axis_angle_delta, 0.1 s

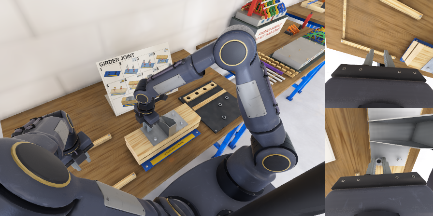R 433 44 114, 0 0 -100, -98 -19 0, 18. L 377 326 171, 0 0 -100, 35 -94 0, 29. Base. Camera 33 234 760, 54 -36 -76, -52 -85 3

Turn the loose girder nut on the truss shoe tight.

right position: 0.0 0.0 0.0; rotation: 0.00 0.00 -1.00 28.3; gripper: 0.0
left position: 0.0 0.0 0.0; rotation: 0.78 -0.63 -0.02 0.1
